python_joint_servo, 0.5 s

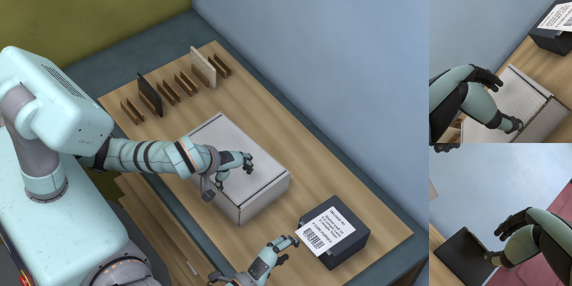R joints -21 6 -16 118 55 10 -65, 408 -187 96, 88 0 -47, 47 11 88, 30, tips 13 18 104, 18 60 105, 4 61 105. L joints 32 8 -45 119 39 -132 97, 408 11 134, 14 2 -99, -99 3 -14, 62, tips 13 -2 105, 18 -77 105, 3 -77 106. Torso joints 332. Base. Camera -113 -625 1334, 36 49 -79, 81 -58 1
right.servo_j([-0.362, 0.109, -0.271, 2.052, 0.953, 0.174, -1.134])
right.gripper.move(0.030)
right.move_thumb(0.013, 0.018, 0.104)
right.move_index(0.018, 0.060, 0.105)
right.move_middle(0.004, 0.061, 0.105)
left.servo_j([0.556, 0.142, -0.778, 2.084, 0.676, -2.312, 1.693])
left.gripper.move(0.062)
left.move_thumb(0.013, -0.002, 0.105)
left.move_index(0.018, -0.077, 0.105)
left.move_middle(0.003, -0.077, 0.106)
torso.move(0.332)
base.move(0.000, 0.000, 0.000)

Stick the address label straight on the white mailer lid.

right.servo_j([-0.297, -0.003, -0.184, 1.980, 1.005, 0.102, -1.113])
right.move_middle(0.004, 0.060, 0.105)
left.servo_j([0.556, 0.142, -0.779, 2.084, 0.675, -2.312, 1.694])
left.move_middle(0.003, -0.076, 0.106)
